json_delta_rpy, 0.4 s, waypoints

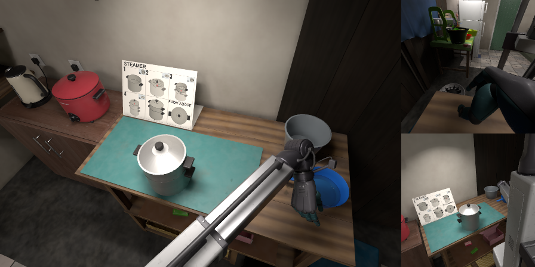R 699 -255 126, 12 -57 -81, -98 -20 0, 19, tips 15 21 122, 15 74 123, 6 36 87, -9 31 78, -18 32 70. Base. Camera 280 -165 889, 46 45 -77, 64 -77 -7

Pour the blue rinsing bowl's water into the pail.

{"arm": {"position": {"x": 1.0, "y": 1.8, "z": -0.2}, "rotation": {"roll": -0.1, "pitch": 0.1, "yaw": 0.0}, "grip": 0.20, "thumb": {"thumb_x": 0.2, "thumb_y": -0.2, "thumb_z": -0.1}, "index": {"index_x": 0.0, "index_y": 0.5, "index_z": -0.2}, "middle": {"middle_x": -0.4, "middle_y": -0.4, "middle_z": -0.4}, "ring": {"ring_x": 0.3, "ring_y": 0.1, "ring_z": -1.1}, "little": {"little_x": 0.5, "little_y": 0.3, "little_z": 0.6}}, "base": {"forward": 54.0, "left": 93.8, "turn_left": -0.2}}
